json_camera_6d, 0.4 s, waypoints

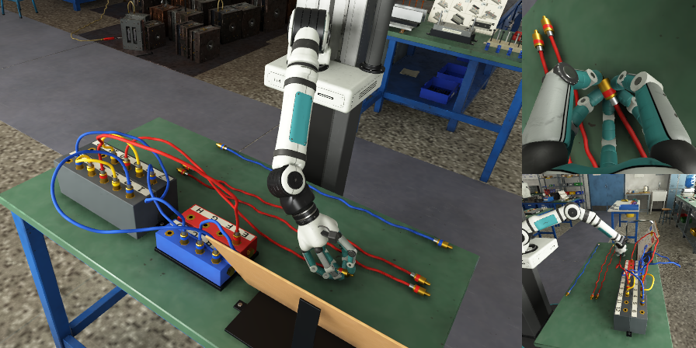R 188 228 1056, 52 84 18, -69 29 66, 26, tips 0 -28 146, 16 -5 146, 11 14 145, -11 13 145, -15 -5 147. Base. Camera 798, 6 -82 -57
{"arm": {"position": [0.188, 0.228, 1.056], "rotation": [-0.503, 0.467, -0.727, -0.691, 0.287, 0.663], "gripper": 0.026, "thumb": [0.000, -0.028, 0.146], "index": [0.016, -0.005, 0.146], "middle": [0.011, 0.014, 0.145], "ring": [-0.011, 0.013, 0.145], "little": [-0.015, -0.005, 0.147]}, "base": [0.000, 0.000, 0.000]}

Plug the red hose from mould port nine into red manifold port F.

{"arm": {"position": [0.185, 0.218, 1.051], "rotation": [-0.476, 0.478, -0.738, -0.433, 0.603, 0.670], "gripper": 0.023, "thumb": [0.000, -0.026, 0.146], "index": [0.013, -0.004, 0.145], "middle": [0.010, 0.013, 0.145], "ring": [-0.009, 0.012, 0.145], "little": [-0.011, -0.004, 0.145]}, "base": [0.000, 0.000, 0.000]}
